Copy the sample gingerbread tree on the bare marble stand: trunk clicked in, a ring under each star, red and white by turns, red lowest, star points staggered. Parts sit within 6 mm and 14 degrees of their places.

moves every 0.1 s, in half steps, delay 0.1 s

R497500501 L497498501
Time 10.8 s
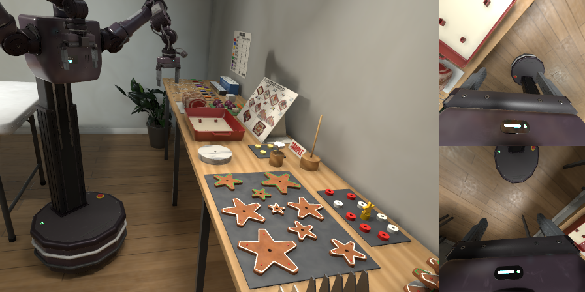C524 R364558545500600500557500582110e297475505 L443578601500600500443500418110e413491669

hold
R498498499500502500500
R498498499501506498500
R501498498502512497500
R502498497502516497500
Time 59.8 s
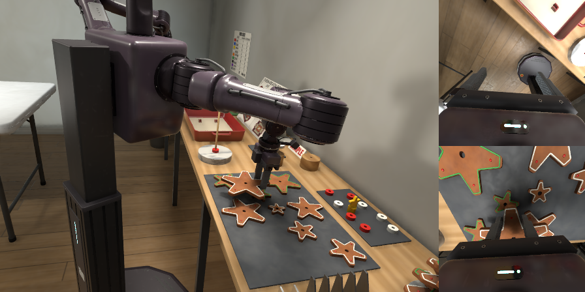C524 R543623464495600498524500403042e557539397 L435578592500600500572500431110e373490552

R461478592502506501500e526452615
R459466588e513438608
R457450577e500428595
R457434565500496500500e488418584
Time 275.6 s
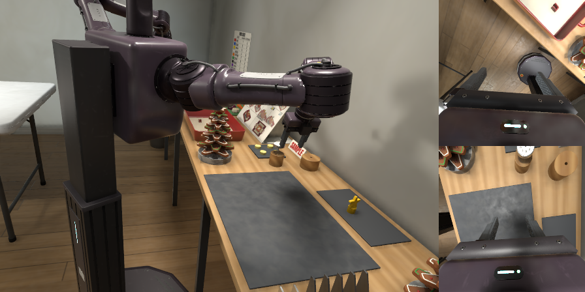C524 R576597479493595530598500522060e552527390 L435578592500600500572500431110e373491552

R588528446492490497500
R590528447493490495500e508492520
R588528449493492495500e511488530
R590526447493492495500
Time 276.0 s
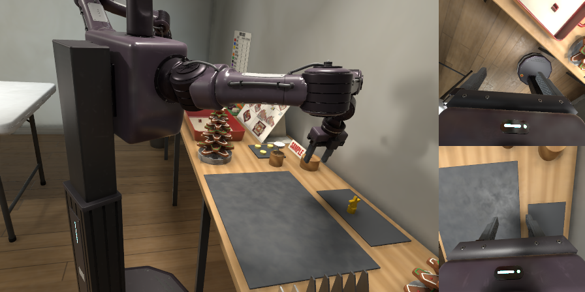C524 R596604467493597524596500528060e554526393 L435578592500600500572500431110e373491552

R588528446492492497500
R588528446492492497500
R588528449495492497500
R581532453495492497500
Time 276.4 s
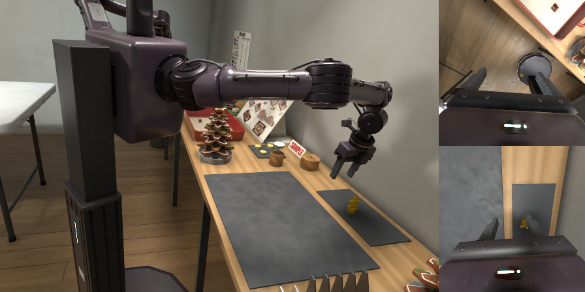C524 R616610455492598519594501534060e558526404 L435578592500600500572500431110e373491552

R567536459495492497500
R541540475
R518538488498498496500
R503524495
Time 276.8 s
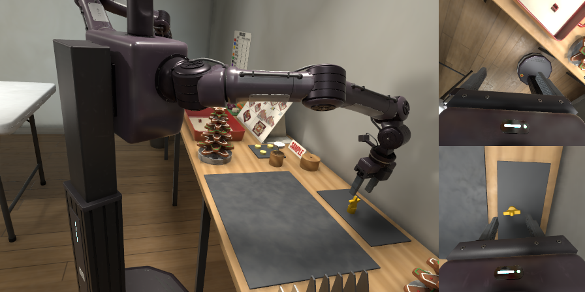C524 R626619449493598516592500538060e561530414 L435578592500600500572500431110e373491552

R497506498
hold
hold
hold
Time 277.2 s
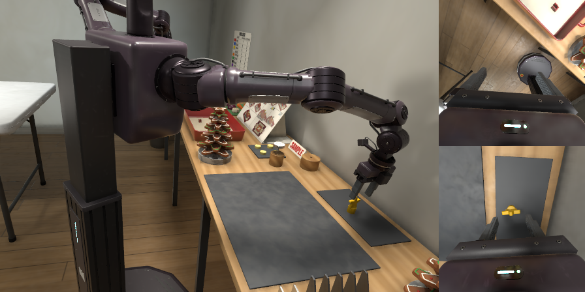C524 R626620448494598516592500538060e561531414 L435578591500600500572500431110e373491552

hold
R496498502
R493498503
hold
hold
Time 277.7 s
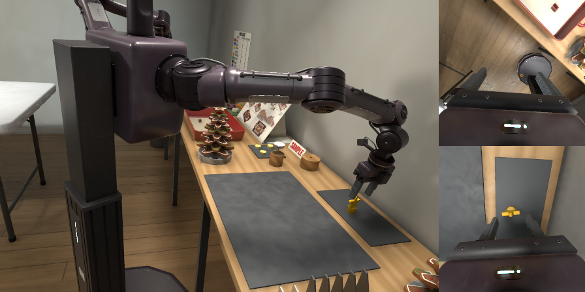C524 R626620449494598516592500538060e561531414 L435578592500600500572500431110e373491552

hold
R493506507
R485516514
R488526511
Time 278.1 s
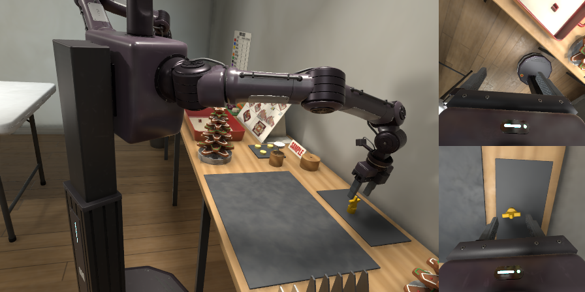C524 R625622451494599516592500538060e561531413 L435578592500600500572500431110e373491552

R493532503
R497532501
R498528499
R497516498
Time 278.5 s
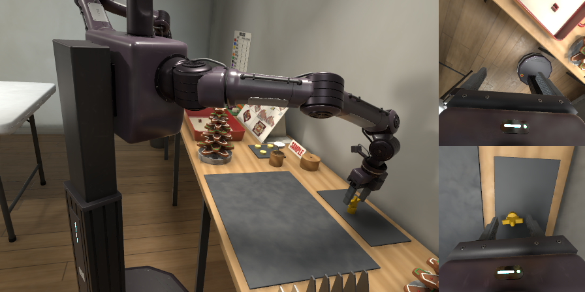C524 R624629451494599516592500538060e561535415 L435578592500600500572500431110e373491552

hold
R497498501
hold
R497498501500500500495
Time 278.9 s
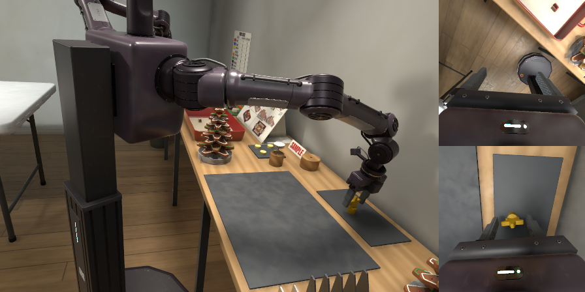C524 R624630451494598516592500538060e561535415 L435578592500600500572500431110e373491552

hold
R497498498
hold
R497498498500500500495
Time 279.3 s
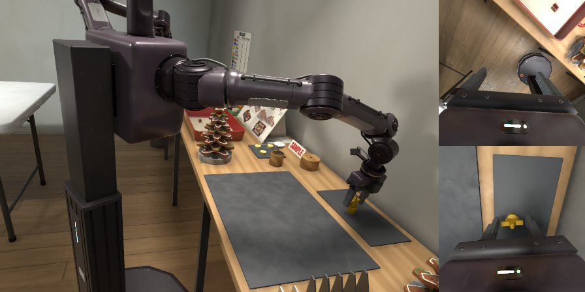C524 R624630451494598516592500538055e561535415 L435578592500600500572500431110e373491552

hold
R498498499500500500495
hold
R496498499500500500495
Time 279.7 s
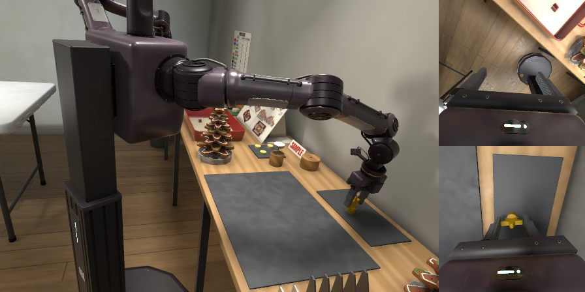C524 R624630451493598516592500538047e561535415 L435578592500600500572500431110e373491552

hold
R497494498500500500495
R498478499
R497458501
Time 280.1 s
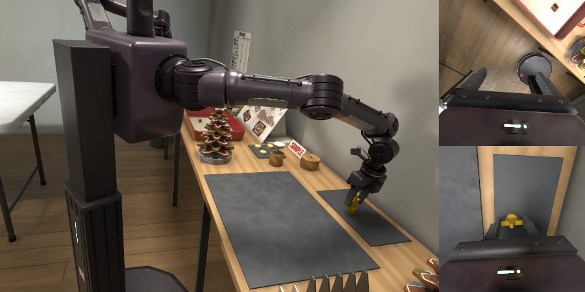C524 R624628451493598516592500538046e561534415 L435578592500600500572500431110e373491552

R488438504500498500500
R475426512500492500500
R451434529500482500500
R428448545500474500500
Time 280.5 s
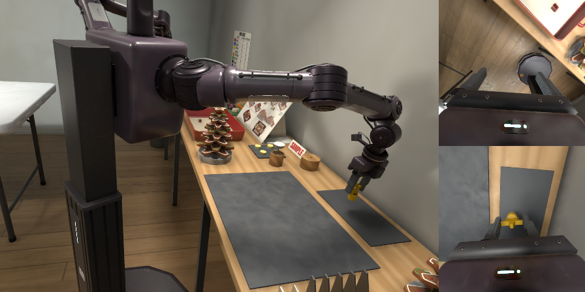C524 R619615455493598516590500545046e559527409 L435578591500600500572500431110e373491552

R418456553500472500500e491468484
R417460554499470502500e493474495
R417462554499468502500e496480502
R417462554502468501500
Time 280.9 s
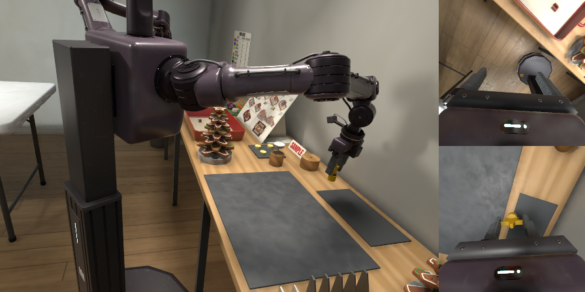C524 R602606467489599513577500564046e557522406 L435578592500600500572500431110e373491552

R417460554502470501500
R415460553500470500500
R416462552499470502500e496464531
R418462553501468503500e494458537
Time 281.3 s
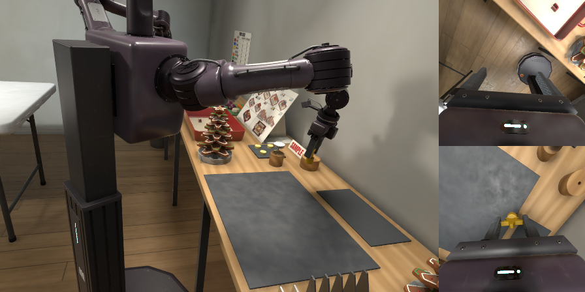C524 R584598479487599510560500580046e557516408 L435578592500600500572500431110e373491552

R419462554502468501500e494464537
R418462553500470500500e491460542
R416462552500470500500e489458548
R418462553500470500500
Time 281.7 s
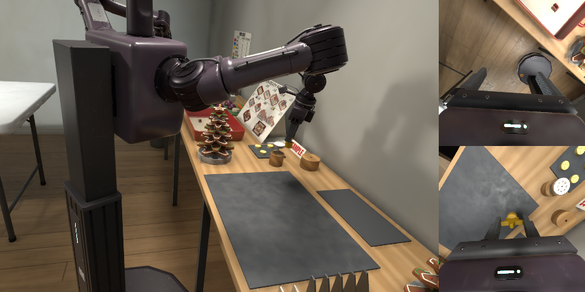C524 R566589492485599507540500592046e555507416 L435578592500600500572500431110e373491552

R419462551502470501500e483462554
R419462551501468503500e476456556
R419460551500468500500e475460561
R419462551500470500500e475468561
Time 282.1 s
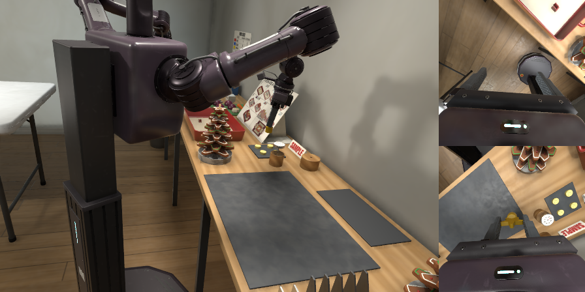C524 R549581504483599503517500599046e550498428 L435578592500600500572500431110e373491552

R419462551502470501500e471470563
R419462551502470501500e459462564
R419462551500470500500e451462564
R422462550500470500500e451470564
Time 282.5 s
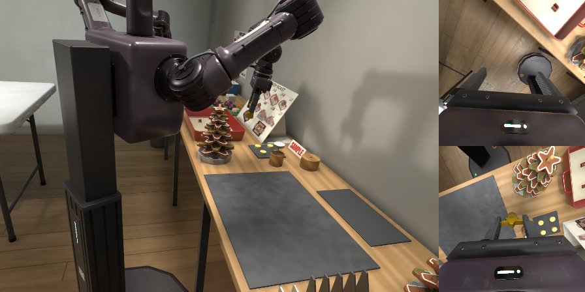C524 R531573517483599498494500600046e542490441 L435578592500600500572500431110e373491552

R422462550502468501500
R423466549502470501500
R433478541500480500500
R449490533500490500500
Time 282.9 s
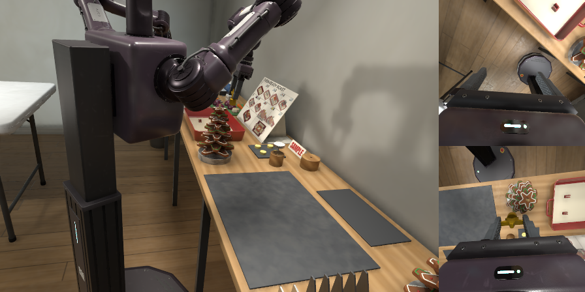C524 R515566528484599495473501596046e532486454 L435578592500600500572500431110e373491552

R469506517502496501500
R485518507
R497514498
hold
